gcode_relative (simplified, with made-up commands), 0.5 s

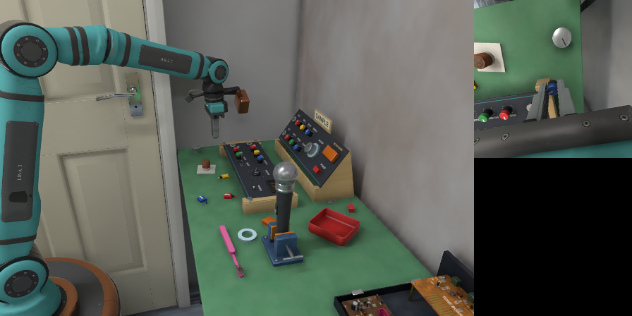R 565 480 78, 0 0 -100, -34 94 0, 16. Camera 730 -729 571, -7 90 -44, 100 7 -1

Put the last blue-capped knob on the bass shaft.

G91 G1 X34.7 Y-56.1 Z13.8 A0.2 B0.2 C20.0 S0.0
